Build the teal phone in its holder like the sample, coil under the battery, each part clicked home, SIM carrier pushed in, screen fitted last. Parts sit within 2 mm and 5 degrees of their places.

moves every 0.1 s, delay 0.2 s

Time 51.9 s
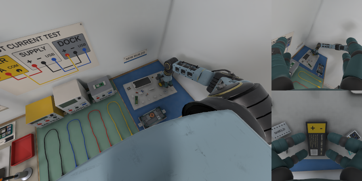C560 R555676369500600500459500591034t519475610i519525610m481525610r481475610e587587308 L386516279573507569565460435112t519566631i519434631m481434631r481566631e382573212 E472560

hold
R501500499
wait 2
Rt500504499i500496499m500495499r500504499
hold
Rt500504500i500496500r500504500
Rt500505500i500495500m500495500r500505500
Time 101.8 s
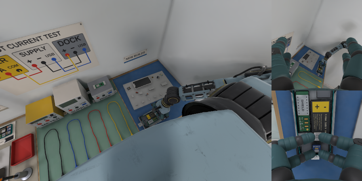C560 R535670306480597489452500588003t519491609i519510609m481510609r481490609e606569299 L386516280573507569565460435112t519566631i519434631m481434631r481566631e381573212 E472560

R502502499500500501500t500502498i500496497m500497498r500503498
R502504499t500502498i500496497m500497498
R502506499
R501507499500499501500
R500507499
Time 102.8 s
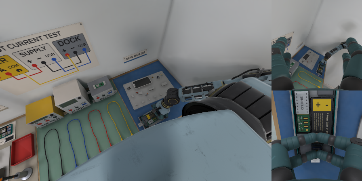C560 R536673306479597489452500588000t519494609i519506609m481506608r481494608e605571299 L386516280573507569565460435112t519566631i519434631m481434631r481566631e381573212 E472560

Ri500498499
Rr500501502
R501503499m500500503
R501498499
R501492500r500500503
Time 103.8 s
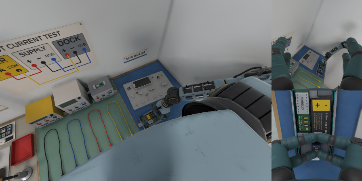C560 R536670306479597489452500588000t519494609i519507609m481507608r481493608e606569299 L386516280573507569565460435112t519566631i519434631m481434631r481566631e381573212 E472560

hold
Rm500498500
Ri500498499
hold
R499496503499499501500t500499500i500499500m500499500r500501500
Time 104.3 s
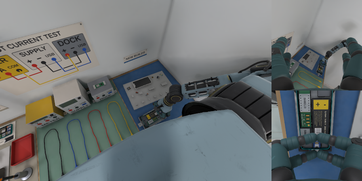C560 R537666306479597489452500588000t519494608i519507608m481507608r481493608e607564301 L386516280573507569565460435112t519566631i519434631m481434631r481566631e381573212 E472560

R495489509498497502500t500495500i500504500m500504500r500496500
R488484522496493503500t500491501i500508501m500508501r500492501
R480484536494488505500t500491501i500509501m500509501r500491501
R471490551492483508500m500507500
R464498563490480511500
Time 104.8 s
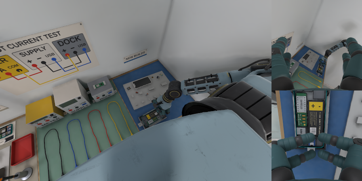C560 R535663311478596485448501585007t519488609i519511609m481511609r481489609e606563302 L386516280572507569565460435112t519566631i519434631m481434631r481566631e381573212 E472560

R462507564490479513500i500501500m500501500
R465517556491481513500
R473522541494486510500t500501500i500499500r500501500
R483525525497491506500
R492520512
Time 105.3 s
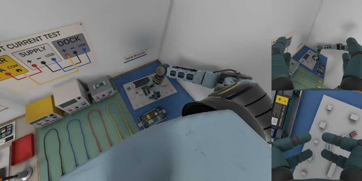C560 R520664335470589464426502568016t519484609i519516610m481516609r481484610e592584306 L386516280572507569565460435112t519566631i519434631m481434631r481566631e381573212 E472560

R498513504501498501500
hold
hold
hold
hold
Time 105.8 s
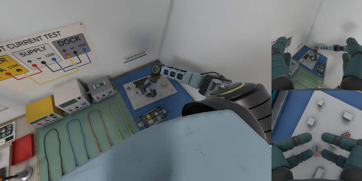C560 R517670340469587461422500563014t519485609i519515609m481516609r481485610e581592309 L386516279572507569565460435112t519566631i519434631m481434631r481566631e382573212 E472560

R501504500
R502509500
R502512500
R501512499
R501510499
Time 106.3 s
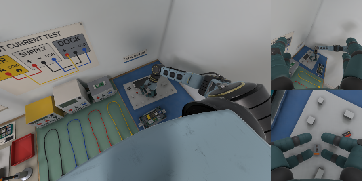C560 R517672340469587461422500563014t519485609i519515609m481516609r481485610e581592309 L386516279573507569565460435112t519566631i519434631m481434631r481566631e382573212 E472560

R501507499
R501504499
hold
hold
hold
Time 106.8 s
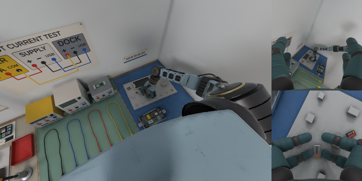C560 R517676340469587461422500563014t519485609i519515609m481516609r481485610e579594308 L386516279573507569565460435112t519566631i519434631m481434631r481566631e382573212 E472560

Rt500505500i500495500m500495500r500505500
hold
Rt500505500i500495500m500495500r500506500
Rt500505500i500495500m500495500r500506500
Rt500505500i500495500m500495500r500505500
Rt500505500i500495500m500497500
Rt500500499i500499499m500498498r500503498
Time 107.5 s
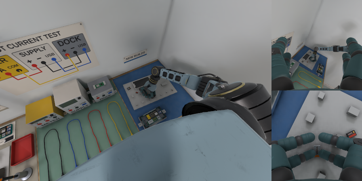C560 R517676340469587461422500563003t519490609i519510609m481511610r481490610e579594308 L386516279573507569565460435112t519566631i519434631m481434631r481566631e382573212 E472560

R500498499t500501498i500497497m500495496r500505496
R500495499t500500498i500499497m500496496r500504496
R500491500i500498497m500495496r500505496
R501488499i500499498
R501488499i500499500m500496498r500504497
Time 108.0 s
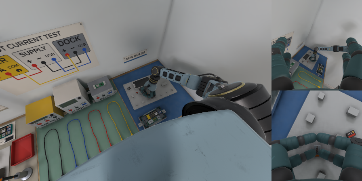C560 R517675340469587461422500563000t519493608i519507608m481511610r481491610e579593308 L386516279573507569565460435112t519566631i519434631m481434631r481566631e382573212 E472560

R501489499
R501492500m500496497
hold
hold
hold
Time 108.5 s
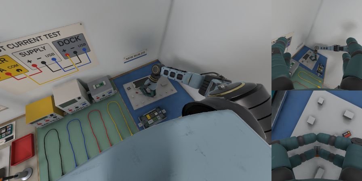C560 R517671340469587461422500563000t519493608i519507608m481511610r481491610e581592309 L386516279573507569565460435112t519566631i519434631m481434631r481566631e382573212 E472560

hold
R503495496504494501500
R505490493508486502500
R509488490514475502500e516485501
R511488487518466502500
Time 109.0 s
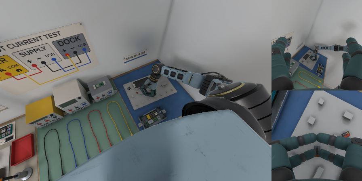C560 R517670340469587462422499562000t519493608i519507608m481511610r481491610e582591309 L386516279573507569565460435112t519566631i519434631m481434631r481566631e382573212 E472560

R514490484520457502500
R516491482521450501500
R517492480520445499500
R518493479519443497500
R517495479516442495500
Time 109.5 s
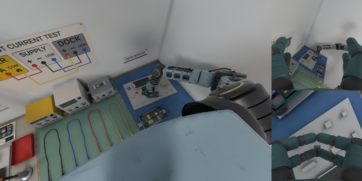C560 R523666334485596475401486506000t519493608i519507608m481511610r481491610e589585308 L386516279573507568565460435112t519566631i519434631m481434631r481566631e382573212 E472560

R517497480514441492500
R517498480511441490500
R518499480508441488500
R518499481505442485500
R517501480503442483500
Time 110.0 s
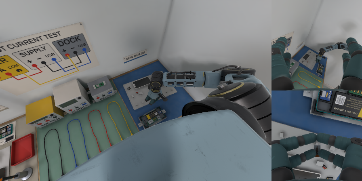C560 R531664326508599494431502428000t519493608i519507608m481511610r481491610e594580308 L386516280573507568565460435112t519566631i519434631m481434631r481566631e382573212 E472560

R517502480500443481500
R517504480498444479500
R516505483496450479500i500500499
R513507485495458481500
R510508489496469484500
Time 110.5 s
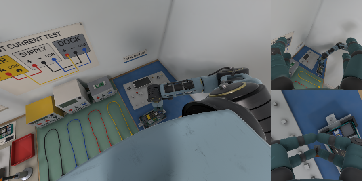C560 R539665319531594513510511401000t519493608i519507608m481511610r481491610e592581309 L386516280573507569565460435112t519566631i519434631m481434631r481566631e382573212 E472560

R508508491496478488500i500498499m500495497r500505497
R505506494498487493500t500503498i500495497m500492494r500508494
Rt500504497i500494496m500491493r500509493
Rt500502498i500496497m500493494r500507494
Rt500499500i500501500m500496497r500503497
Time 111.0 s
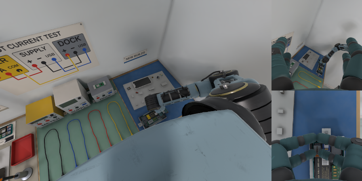C560 R542668315541588523548500412000t519494608i519506608m481511610r481491610e588586309 L386516280573507569565460435112t519566631i519434631m481434631r481566631e382573212 E472560

hold
hold
R501501500
R501503500t500502499i500497498m500494496r500506496
R501505500t500504498i500494496m500491494r500509494
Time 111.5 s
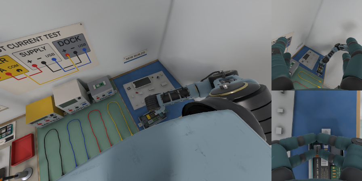C560 R542668315541588523549500413000t519493608i519507608m481510610r481490610e588586309 L386516280573507569565460435112t519566631i519434631m481434631r481566631e382573212 E472560

R501506499r500509493
R501505499t500501500i500499500m500495497r500505497
Rt500499501i500501501m500497498r500504498
hold
hold
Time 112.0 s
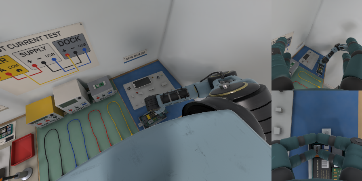C560 R542670315541588523549500413000t519494608i519506607m481510610r481490610e587587309 L386516280573507569565460435112t519566631i519434631m481434631r481566631e382573212 E472560

hold
Rt500501499i500498498m500495497r500505496
Rt500499499i500500499m500497497r500503497
Rt500496500i500504500m500501498r500499498
Rt500493501i500507501m500503499r500496499
Rm500504500r500495499
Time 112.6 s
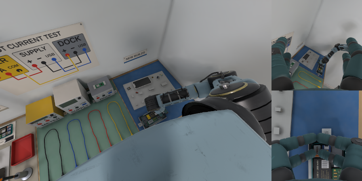C560 R542670315541588523549500413000t519493608i519507608m481511610r481491610e587587309 L386516280573507569565460435112t519566631i519434631m481434631r481566631e382573212 E472560

Rm500503501r500496500
hold
R501498500
R501496499
R501493499
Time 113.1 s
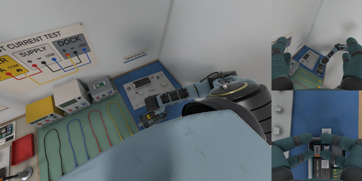C560 R542670315541588523549500413011t519486609i519513609m481514609r481486609e587587309 L386516280573507569565460435112t519566631i519434631m481434631r481566631e382573212 E472560

R501492499
hold
R501496500
hold
hold
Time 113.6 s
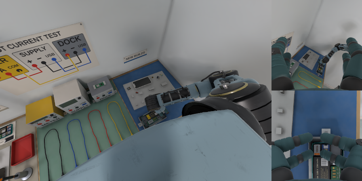C560 R542668315541588523549500413011t519486609i519514609m481514609r481486609e588586309 L386516280573507569565460435112t519566631i519434631m481434631r481566631e382573212 E472560

hold
Rt500505500i500495500m500495500r500505500
hold
Rt500505500m500495500
Rt500505500i500495500m500495500r500505500
Rt500505500i500495500m500495500r500505500
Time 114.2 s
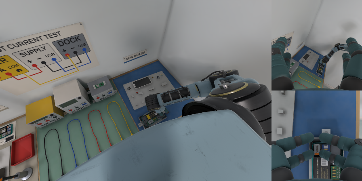C560 R542668315541588523549500413005t519489609i519511609m481511609r481489609e588585309 L386516280573507569565460435112t519566631i519434631m481434631r481566631e382573212 E472560

Rm500495500
R501501499t500501499i500498499m500498499r500501499
R502503500501500498500t500502498i500497498m500497498r500503498
R503505500502501497500
R503507500m500497498
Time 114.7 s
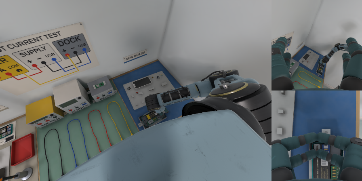C560 R542668315541588523549500413000t519494610i519507610m481506610r481493609e588586309 L386516280573507569565460435112t519566631i519434631m481434631r481566631e382573212 E472560

R502508499
R502508500
R502508500
R502509500
R502510500m500498499r500502499
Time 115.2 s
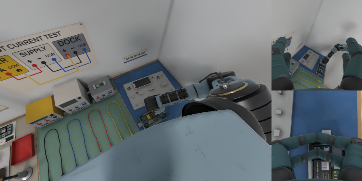C560 R543670315544587524548500412000t519494609i519506609m481506609r481493609e587587309 L386516280573507569565460435112t519566631i519434631m481434631r481566631e382573212 E472560

R502511500i500498498
R501511500t500501499
R501510500
Rm500498502r500501502
R500504499500500498500
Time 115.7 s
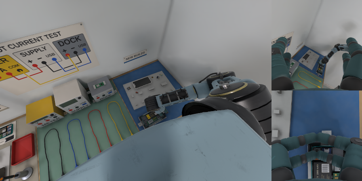C560 R543672316543587524548501412000t519494609i519507609m481506606r481494606e587588309 L386516280573507569565460435112t519566631i519434631m481434631r481566631e381573213 E472560

R499498499m500499502
R499493498
R498487498
R497481497i500499499
R496479496t500501499
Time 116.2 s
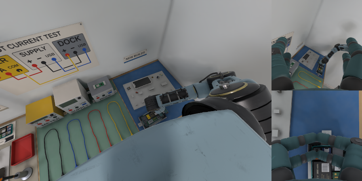C560 R543671316543587523548500412000t519494609i519506609m481506607r481494607e587587309 L386516280573507569565460435112t519566631i519434631m481434631r481566631e381573212 E472560

R497484497r500501499
hold
Rm500498499
hold
hold
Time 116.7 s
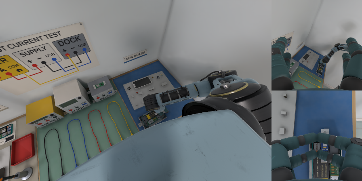C560 R542664315544587524548500412000t519494609i519507609m481507608r481493608e587586310 L386516280572507569565460435112t519566631i519434631m481434631r481566631e382573212 E472560

hold
R496495502502507504500t500499499i500500499m500500499r500500499
R490490506504514508500t500494500i500506500m500505500r500495500
R482488512506525514500t500488501i500512501m500512501r500489501
R476488517508533518500t500487501i500513501m500513501r500488501
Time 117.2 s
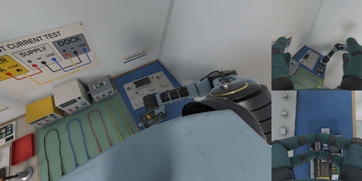C560 R541664315543587523544502410000t519493608i519507608m481507608r481493608e587586309 L386516280573507569565460435112t519566631i519434631m481434631r481566631e382573212 E472560

R471490522508542522500
R466491525508549523500t500496500m500505500
R464494526506553524500i500501500
R463495526504555523500
R463497527501556522500t500501500
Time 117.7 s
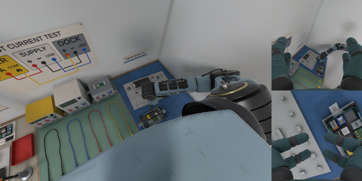C560 R529659323528595513488517402024t519480609i519520609m481520609r481481609e587585310 L386516280573507569565460435112t519566631i519434631m481434631r481566631e382573212 E472560

R462498527498557520500
R463500527495558518500
R463501527493558517500m500499500
R463503527490558515500
R463505527487558513500
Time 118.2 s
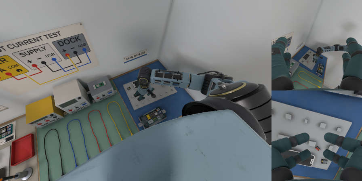C560 R512659334504600498417502444023t519481609i519520609m481520609r481480609e582590310 L386516279572507569565460435112t519566631i519434631m481434631r481566631e382573212 E472560

R462507526484557511500
R462508526481557510500
R462511526479556508500
R463514526477554506500
R467517523477548505500
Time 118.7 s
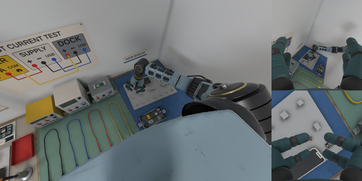C560 R495661345479596483405484527023t519481609i519520609m481519609r481480609e570598309 L386516279572507569565460435112t519566631i519434631m481434631r481566631e382573212 E472560

R472518519479540503500
R479519514483530502500
R486519509488521501500
R493514504
R498507501498505500500
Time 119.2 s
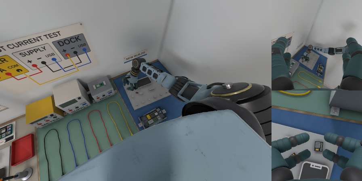C560 R482668354460588473440497580023t519481609i519520609m481519609r481480609e552601310 L386516279572507569565460435112t519566631i519434631m481434631r481566631e382573212 E472560

hold
R501500500
hold
hold
hold
R501504499
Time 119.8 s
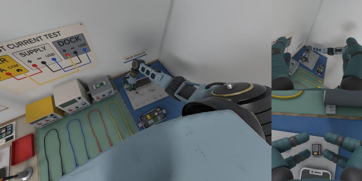C560 R481671355458587473446500584023t519481609i519520609m481519609r481480609e548600311 L386516279573507569565460435112t519566631i519434631m481434631r481566631e382573212 E472560

R502508499
R502511499
R502511499
R502509499
R501507499
R501504499
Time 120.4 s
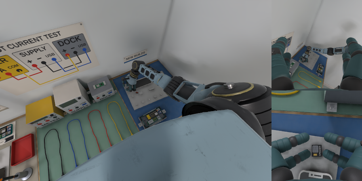C560 R481674355458587473446500584023t519481609i519520609m481519609r481480609e546600311 L386516279573507569565460435112t519566631i519434631m481434631r481566631e382573212 E472560

hold
hold
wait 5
R502499499t500505500i500495500m500495500r500505500
hold
Rt500505500i500495500m500495500r500505500
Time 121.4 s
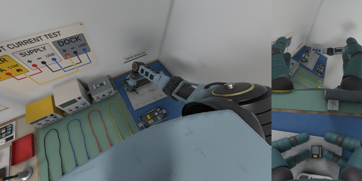C560 R481676355458587473446500584023t519481609i519520609m481519609r481480609e545600311 L386516279573507569565460435112t519566631i519434631m481434631r481566631e382573212 E472560

Rt500505500i500495500m500495500r500505500
Rt500505500i500495500m500495500r500505500
Rt500505500i500495500m500495500r500505500
Rt500505500i500495500m500500499r500500499
Rt500505500i500495500m500500499r500500499
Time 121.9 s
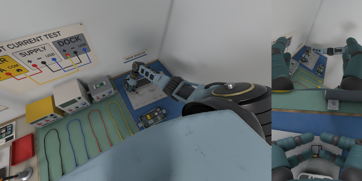C560 R481676355458587473446500584007t519489609i519512609m481513610r481486610e545600311 L386516279573507569565460435112t519566631i519434631m481434631r481566631e382573212 E472560

Rt500505500i500495500
Rt500500499i500499499m500498499r500502499
R501498499t500501498i500498498m500496498r500504498
R501495499t500500498
R501492499i500498497m500495497r500505497
R501489500t500501499i500498498
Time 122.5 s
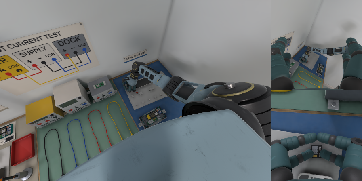C560 R481676355458587473446500584000t519493609i519508609m481513609r481486609e545600311 L386516279573507569565460435112t519566631i519434631m481434631r481566631e382573212 E472560

R501487500i500499499m500497498r500504498
R501487500
R502490499
hold
hold
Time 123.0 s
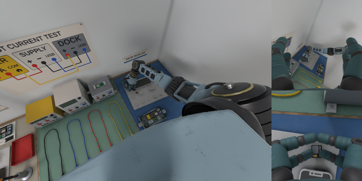C560 R481672355458587473446500584000t519494608i519507608m481513609r481486609e547601311 L386516279573507569565460435112t519566631i519434631m481434631r481566631e382573212 E472560

hold
hold
R506495495504493500500
R513491490509486500500e522501498
R522488484515476499500
R528488478519467498500
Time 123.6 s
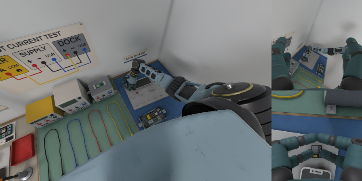C560 R481670355459587473444499583000t519494608i519507608m481513609r481486609e549601310 L386516279573507569565460435112t519566631i519434631m481434631r481566631e382573212 E472560

R535489473522458497500
R539491469523451496500
R542493467522446494500
R543494465520444492500
R543495465518443490500
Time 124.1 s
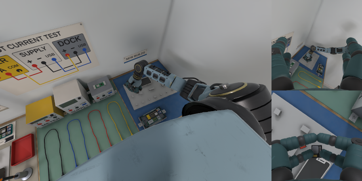C560 R491666347471594481416484552000t519494608i519507608m481513609r481486609e566600308 L386516279573507568565460435112t519566631i519434631m481434631r481566631e382573212 E472560

R543496465515442489500
R544498466512441487500
R544499467510441485500
R544499467507442483500
R543500466504442482500
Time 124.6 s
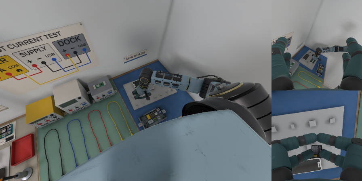C560 R511664332496600496408495462000t519494608i519507608m481513609r481486609e583593307 L386516279573507568565460435112t519566631i519434631m481434631r481566631e382573212 E472560

R543501466501443480500
R543502466499443478500
R543503467496444477500
R542504468494445476500
R539505471493451477500
